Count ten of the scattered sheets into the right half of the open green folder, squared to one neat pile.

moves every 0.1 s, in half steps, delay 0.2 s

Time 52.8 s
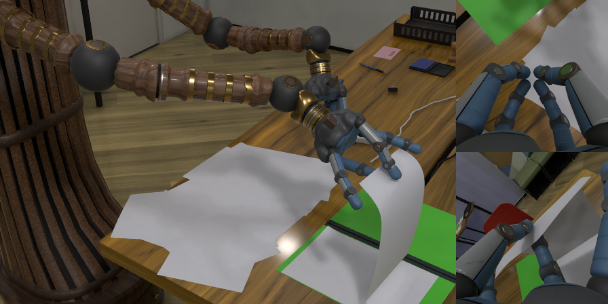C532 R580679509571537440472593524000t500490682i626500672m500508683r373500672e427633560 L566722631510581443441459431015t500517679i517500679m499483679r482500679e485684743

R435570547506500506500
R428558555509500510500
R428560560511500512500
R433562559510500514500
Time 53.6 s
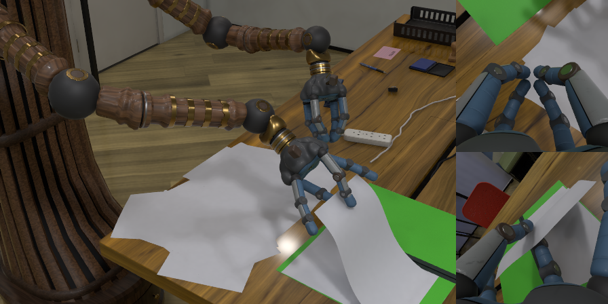C532 R558705527567550444462587532000t500490682i626500672m500508683r373500672e412643545 L566722631510581442441458431015t500517679i517500679m499483679r482500679e485684743

R476594521515500518500
R488586511514500515500
R492572506511498512500
R493556502507498509500
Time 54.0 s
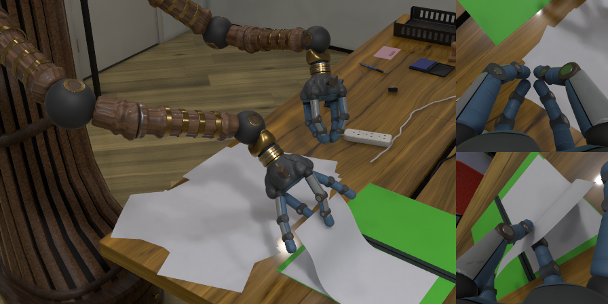C532 R550727534559564451451577541000t500490682i626500672m500508683r373500672e411650547 L566722631510581443441458431015t500517679i517500679m499483679r482500679e485684743

R495538502506500506500
R496520501
R498508499501500503500
hold
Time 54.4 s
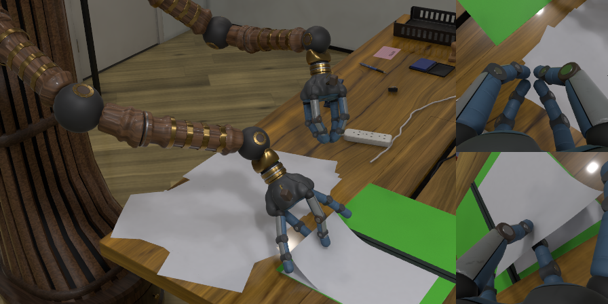C532 R549739535555570455446571545000t500490682i626500672m500508683r373500672e413654551 L566722631510581443441459431015t500517679i517500679m499483679r482500679e485684743

hold
hold
Rt500509495i501500499m500489495r499500499 L491498490
R496496501t500499497i508500495m500500498r492500495 L486500478
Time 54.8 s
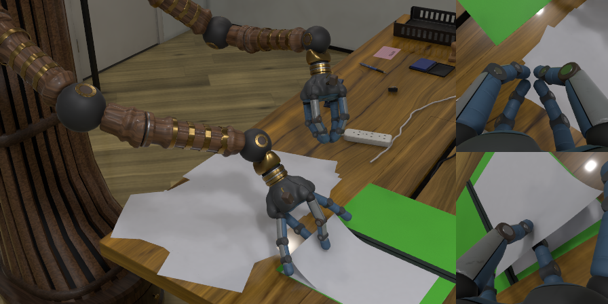C532 R549740535554571455445570545000t500490682i626500672m500508683r373500672e414654552 L566722631510581442441458431015t500517679i517500679m499483679r482500679e485684743

R496494501t500487498i515500490m500515499r485500489 L477504462
R496492501t500486498i518500487m500515495r485500489 L471506450
R490492505t500484499m500523498r488500491 L467506442e506504470
R481492512t500492500m500514499 L466504439e507502468
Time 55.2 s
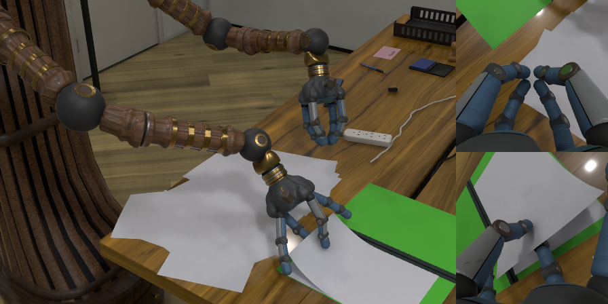C532 R549739535554571455445570545009t500483680i637500665m500511681r363500665e413653551 L563723625510581443441458431015t500517679i517500679m499483679r482500679e485685739

R468490525499500502500t500497500m500508501r497500497 L466504439e506502466
R454484535499500504500e484492480 L464506439498500499500e504502463
R444470538496502511500r499500499 L465506441e504502463
R439458534495502520500r497500497 L465506441e505502461
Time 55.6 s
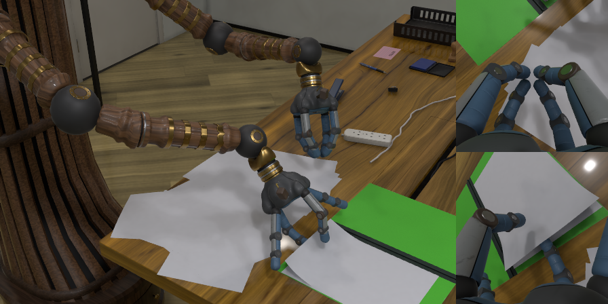C532 R546738538554571455445570545036t500472679i646500658m500528679r354500658e411653548 L557724613510581443441458431015t500517679i517500679m499483679r482500679e486686734

R430464524497502522500r497500497 L466506439e506502460
R420476510497504520500r496500496 L466506439e504500459
R414484504496504518500 L466506439e504500459
R413486501496502518500r495500496 L465508441e504498457
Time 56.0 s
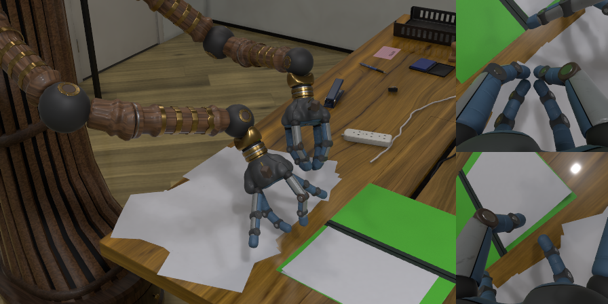C532 R530731546544576452437564544036t500472679i646500658m500528679r358500661e405647540 L549727598510581442441458431015t500517679i517500679m499483679r482500679e486687725

R411490499497502516500 L465508441e503498456
R411492499497504516500 L467508442e501498456
R411496499497504516500r499500499 L467512442e501498454
R413496499497502516500 L467514442e501498454
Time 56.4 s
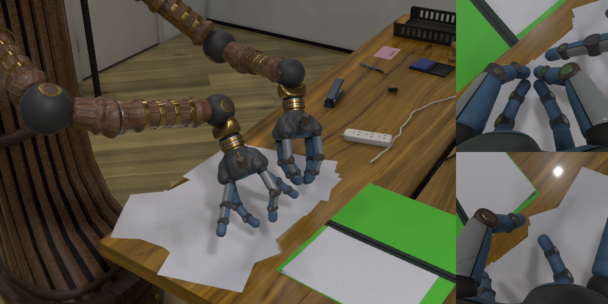C532 R511728546535579449431558543036t500472679i646500658m500528679r355500658e397644532 L542729585510581442441458431015t500517679i517500679m499483679r482500679e486687716

R413498499497502516500 L467516442e499498453
R413504499497504516500 L469520444e497498454
R422514498497504514500 L473530455e492502461
R437524499498502512500 L480540467e490506469
